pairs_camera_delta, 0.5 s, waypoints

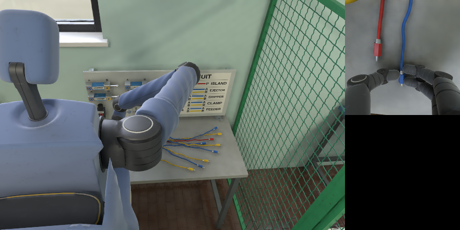R -351 217 1632, -18 75 64, 21 66 -72, 6, tips 0 -17 159, 15 9 160, -15 14 160. Base. Camera 1289, 5 -74 -68

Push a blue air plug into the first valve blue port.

position x=+8 y=-62 z=-48 rotation rx=+0.4 ry=+3.6 rz=+3.4 grip=-6 thumb thumb_x=+0 thumb_y=+5 thumb_z=-2 index index_x=+0 index_y=-4 index_z=-2 middle middle_x=+0 middle_y=-4 middle_z=-2
